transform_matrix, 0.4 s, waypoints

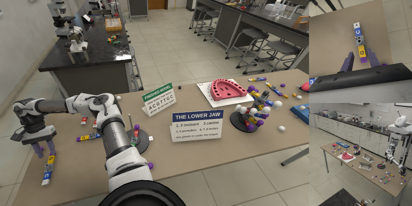R 612 401 51, -51 -3 -86, -5 100 -1, 41. Base. Head -13 46. Camera 249 -17 653, 68 -15 -72, -22 -98 0
matrix: -0.858 -0.052 -0.511 0.612 -0.040 0.999 -0.035 0.401 0.512 -0.009 -0.859 0.051; gripper: 0.041
base: 0.000 0.000 0.000
head: -0.219 0.801

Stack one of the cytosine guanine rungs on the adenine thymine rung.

matrix: -0.855 -0.052 -0.516 0.611 -0.045 0.999 -0.026 0.404 0.517 0.002 -0.856 0.017
head: -0.218 0.801
